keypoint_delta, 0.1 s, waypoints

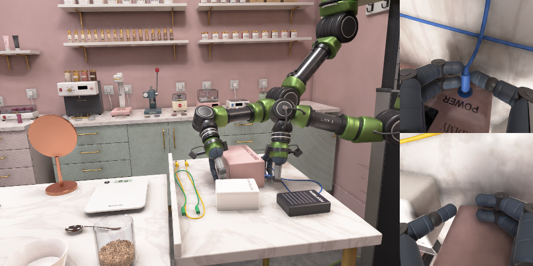R 61 379 845, 21 95 -24, -12 26 96, 24, tips 0 -21 129, 12 20 131, -12 20 131. L 220 387 891, -21 94 28, 7 30 -95, 9, tips 0 14 129, 12 -12 131, -12 -13 131. Base. Camera 401, -1 24 97, 100 3 0

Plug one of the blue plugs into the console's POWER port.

R501500499499500497497501506t500500500i500501500m500500500 L499500499500499504501502496t500500501i500505500m500498500 B500500500
